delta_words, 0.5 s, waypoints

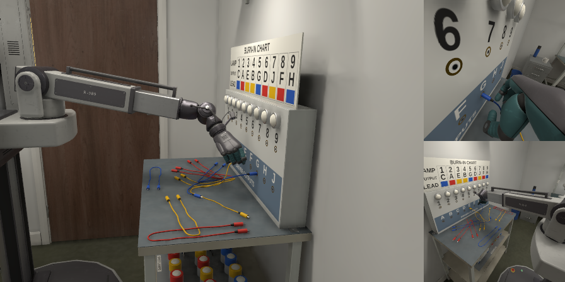R 117 343 1079, 43 89 13, 31 -1 -95, 7, tips 17 29 104, 18 66 105, 6 36 85, -9 32 78, -18 32 70. Base. Camera 469, 1 23 97, 100 -2 0

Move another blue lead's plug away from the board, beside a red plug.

R left 41 up 15 away 74 ccw 10 tipleft 1 close 1t500500501i500500500m500500502r500500499l501500501 B500500500
